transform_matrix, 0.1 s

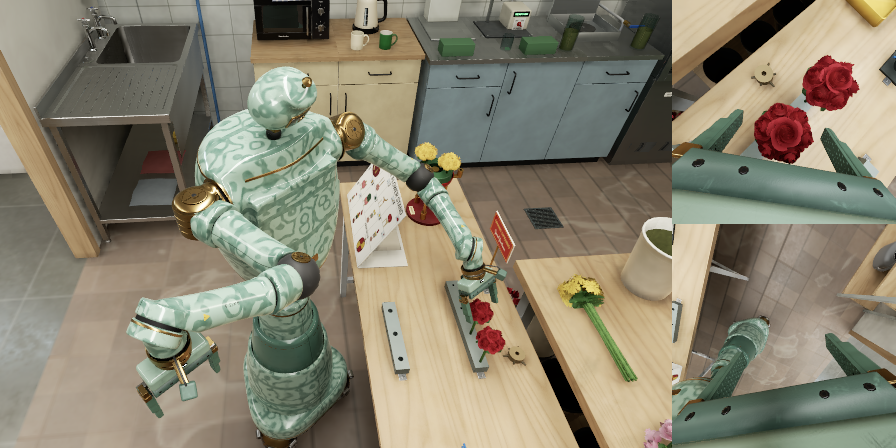R 332 -485 1313, 0 0 -100, 0 -100 0, 110. L 554 326 970, 49 -6 -87, -13 -99 -1, 108. Base. Camera 790 -587 2118, -49 52 -70, 72 70 2
right matrix: 1.000 0.000 -0.003 0.332 0.000 -1.000 -0.001 -0.485 -0.003 0.001 -1.000 1.313; gripper: 0.110
left matrix: 0.864 -0.127 0.487 0.554 -0.114 -0.992 -0.055 0.326 0.490 -0.008 -0.872 0.970; gripper: 0.108
base: 0.000 0.000 0.000

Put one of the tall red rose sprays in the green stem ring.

left matrix: 0.863 -0.126 0.490 0.553 -0.114 -0.992 -0.054 0.327 0.493 -0.009 -0.870 0.950
